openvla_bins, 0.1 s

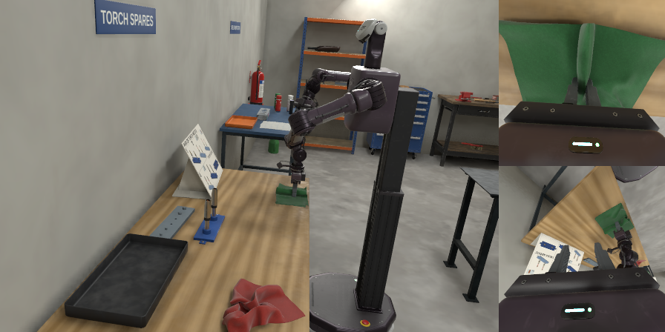R 267 -254 2261, -42 90 -11, 73 26 -63, 46. L 223 139 2037, -7 95 32, 12 -31 94, 13. Base. Camera 775, 7 -95 -32

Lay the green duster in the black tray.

128 128 128 128 128 128 107 128 128 128 128 128 127 11 128 128 128
